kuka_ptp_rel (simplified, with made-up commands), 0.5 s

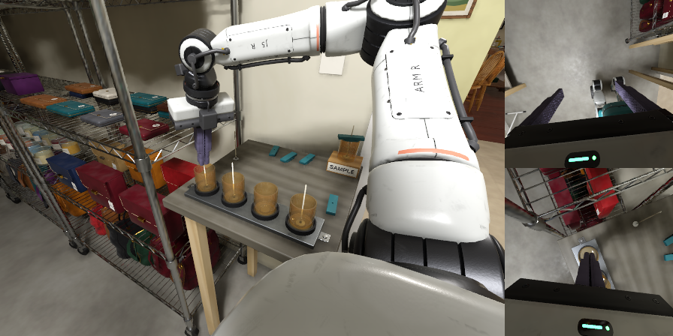R joints -15 126 14 99 -69 71 -130, 469 -460 109, 23 -14 -96, -51 -86 0, 1. L joints 160 23 -132 75 149 -106 36, 396 193 329, 0 0 -100, 0 -100 0, 128. Torso joints 215. Base. Head -61 31. Camera 114 -78 388, 42 -75 -52, -87 -49 0

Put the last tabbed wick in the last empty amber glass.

R: PTP_REL {A1 0.49, A2 0.32, A3 0.35, A4 -0.50, A5 0.60, A6 0.88, A7 -0.41}
R: GRIP(20.1)
L: PTP_REL {A1 0.07, A2 0.08, A3 -0.01, A4 0.10, A5 -0.01, A6 0.02, A7 0.01}
